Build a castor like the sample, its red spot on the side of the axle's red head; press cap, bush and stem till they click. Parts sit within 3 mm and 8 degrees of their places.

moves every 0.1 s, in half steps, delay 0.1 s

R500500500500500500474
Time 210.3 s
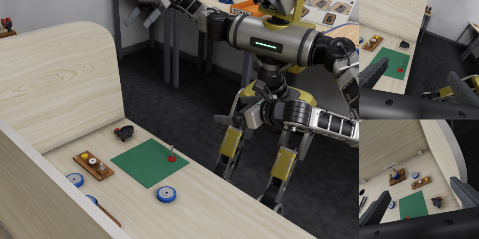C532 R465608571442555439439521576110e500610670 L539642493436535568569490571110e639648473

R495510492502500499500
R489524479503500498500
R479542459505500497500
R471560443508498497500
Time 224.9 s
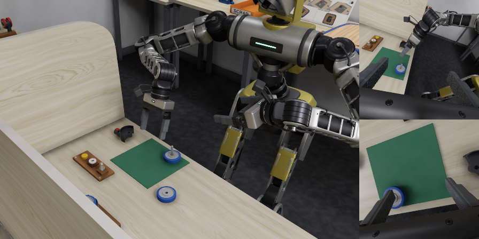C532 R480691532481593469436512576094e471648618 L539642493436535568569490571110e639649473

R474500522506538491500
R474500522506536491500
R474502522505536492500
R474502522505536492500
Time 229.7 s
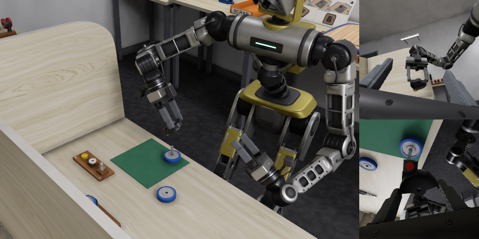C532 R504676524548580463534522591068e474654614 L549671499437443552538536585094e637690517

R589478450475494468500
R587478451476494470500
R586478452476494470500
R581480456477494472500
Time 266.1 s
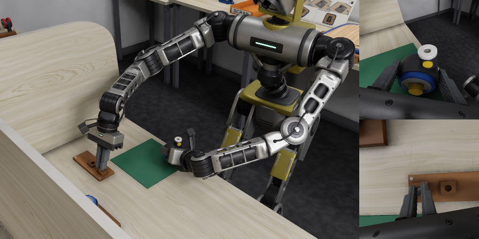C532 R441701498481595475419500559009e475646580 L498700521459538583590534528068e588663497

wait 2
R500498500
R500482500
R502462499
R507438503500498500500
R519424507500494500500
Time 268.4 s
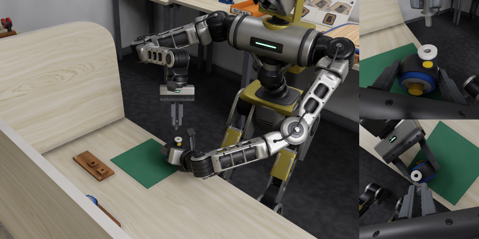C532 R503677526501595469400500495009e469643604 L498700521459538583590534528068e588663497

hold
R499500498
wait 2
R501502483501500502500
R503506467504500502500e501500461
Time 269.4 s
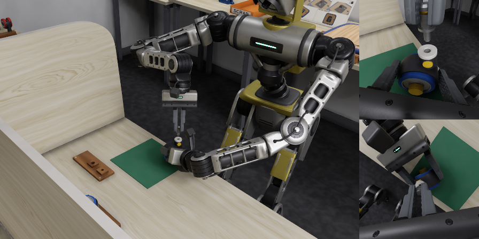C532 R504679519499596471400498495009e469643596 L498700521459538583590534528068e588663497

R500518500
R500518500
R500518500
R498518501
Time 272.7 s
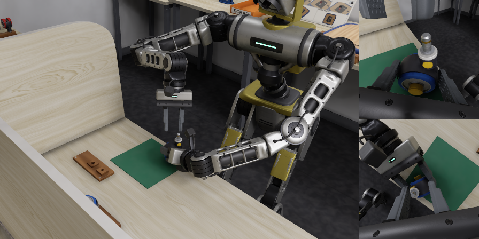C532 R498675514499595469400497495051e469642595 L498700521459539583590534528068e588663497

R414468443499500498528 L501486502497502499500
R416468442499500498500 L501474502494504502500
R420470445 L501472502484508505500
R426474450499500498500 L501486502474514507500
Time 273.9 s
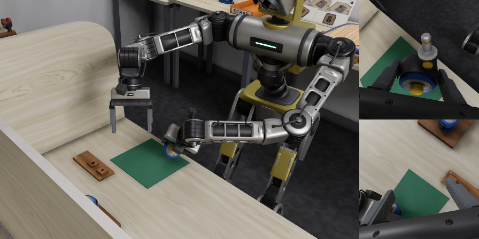C532 R469664494502595469400500495094e471633580 L499696521472573562586547483068e587654490

L502502499468516506500
L502500499467516507500
L502502499467516507500
L502502499469516508500
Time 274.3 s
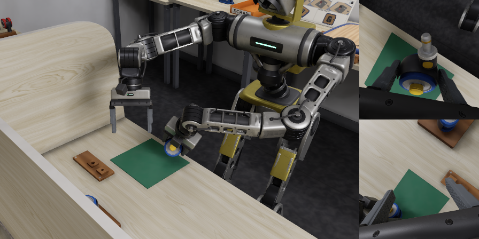C532 R469664494501595469400500495094e471633581 L500697521475585546581545461068e585650489

L499500498469516508500e491476494
L499500498468516506500
L501500497468516506500
L501500497468518506500
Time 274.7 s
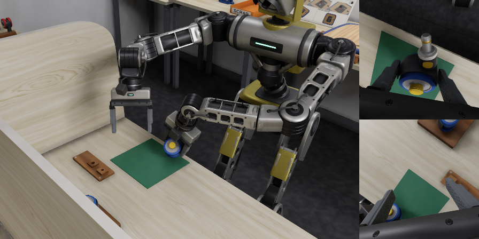C532 R469664494501595469400500495094e471633581 L500697521475593528573537442068e584645488

L499500498468518509500
L499500498468516509500
L501500497468516506500
L501502497468516506500
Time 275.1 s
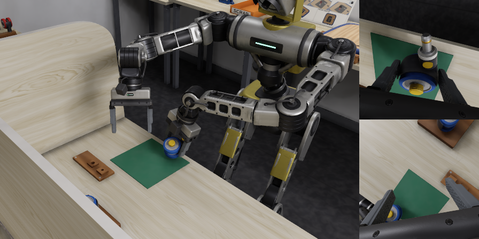C532 R469664494501595469400500495094e471633580 L500697520472596508563525426068e582642488

L499502498467516507500
L499502498469516508500
L499504498469516508500e487482506
L499510498471514507500
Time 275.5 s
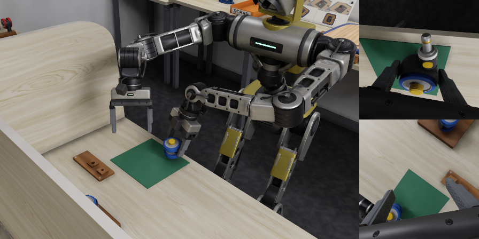C532 R469664494501595469400500495094e471633580 L499698519467594489552509415068e579639489

L498520501483508504500
L500526500494504502500
L502522499
L500514500500500500526
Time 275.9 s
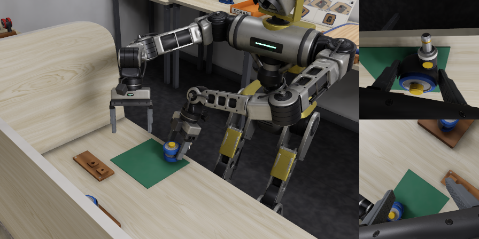C532 R469664494501595469400500495094e471633580 L499702519463591481547500412068e578638490

hold
L500502500
hold
hold
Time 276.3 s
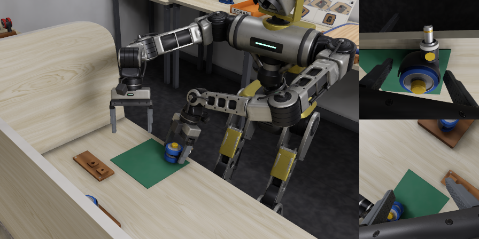C532 R469664494501595469400500495094e471633580 L499704519463591481547500412094e578639490

hold
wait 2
L500498500
L500482500
L500460500
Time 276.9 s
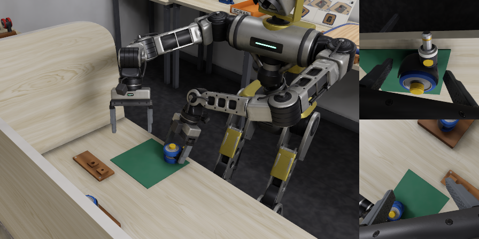C532 R469664494501595469400500495094e471633581 L499703519464591481547500412094e578639490

L500434500
L500416500e495454492
L500408500e496446490
L500412500e497448492
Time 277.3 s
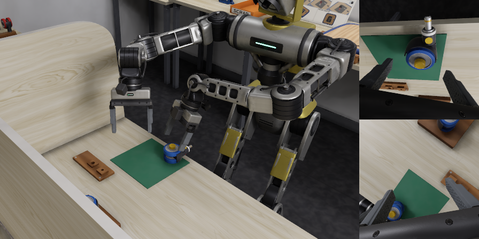C532 R469664494501595469400500495094e471633581 L499688519463591481547500412094e578633488

L500434500e498464497
L500456500
L500478500
hold
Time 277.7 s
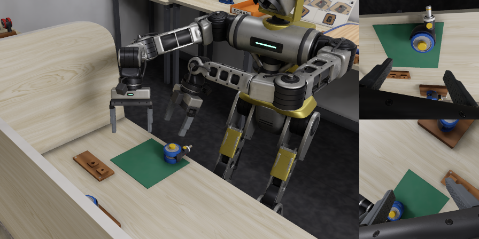C532 R469664494501595469400500495094e471633580 L499675520464591481547500412094e577624487

hold
hold
hold
hold
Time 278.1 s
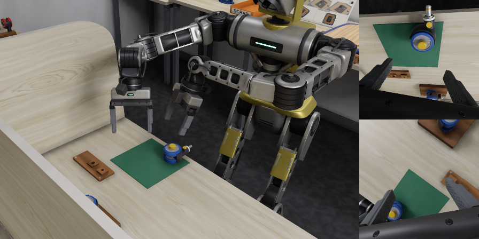C532 R469664494501595469400500495094e471633581 L499675519464591481547500412094e577624487

hold
hold
hold
hold
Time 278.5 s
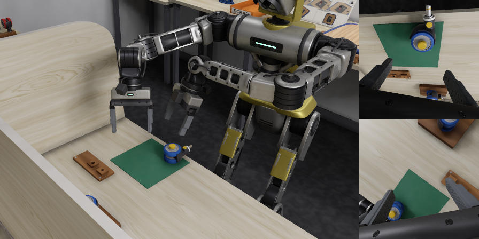C532 R469664494501595469400500495094e471633581 L499675519464591481547500412094e577624487

done
